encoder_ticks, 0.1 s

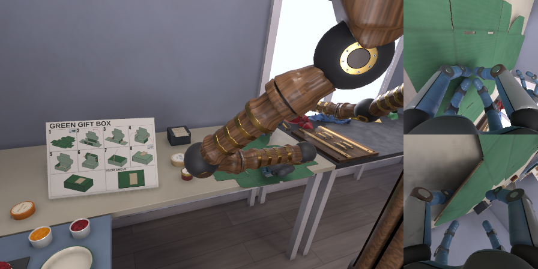R joints 31 49 -59 50 97 -75 -89, 817 -112 72, 3 82 -57, 3 57 82, 103, tips 0 -63 179, 60 0 179, 0 60 179, -60 0 179. L joints 49 46 -132 124 -13 -90 -44, 506 27 23, 71 -3 -71, 53 69 50, 17, tips 0 21 179, 16 5 176, -4 -16 176, -21 0 179. Torso joints 396. Base. Camera -239 662 632, 84 -32 -44, -34 -94 4
2401,2607,1373,2618,3152,1193,1041,103,0,-63,179,60,0,179,0,60,179,-60,0,179,2605,2573,545,3458,1900,1029,1551,17,0,21,179,16,5,176,-4,-16,176,-21,0,179,396,0,0,2048

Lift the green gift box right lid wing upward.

2398,2592,1431,2579,3226,1149,974,101,0,-61,179,60,0,179,0,60,179,-60,0,179,2605,2574,542,3451,1900,1035,1553,29,0,22,179,27,-5,182,5,-28,182,-21,0,178,396,0,0,2048
